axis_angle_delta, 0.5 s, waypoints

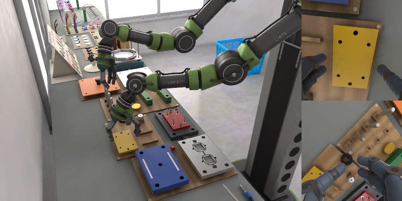R 714 -240 185, -7 -8 -99, -64 -76 10, 18, tips 0 -18 146, 12 18 147, -12 17 147. L 713 -21 49, -1 0 -100, 100 1 -1, 88, tips 0 53 146, 12 -52 147, -12 -52 147. Base. Camera 884 830 737, -28 -81 -52, -94 34 -3

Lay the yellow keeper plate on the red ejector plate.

right position: 0.3 0.0 0.2; rotation: -0.28 -0.96 0.02 0.3; gripper: 1.8; thumb: 0.0 0.0 0.0; index: 0.0 0.0 0.0; middle: 0.0 0.0 0.0
left position: 0.1 0.0 -2.6; rotation: -0.60 -0.43 -0.68 0.7; gripper: 8.8; thumb: 0.0 0.0 0.0; index: 0.0 0.0 0.0
base: 0.0 0.0 0.0
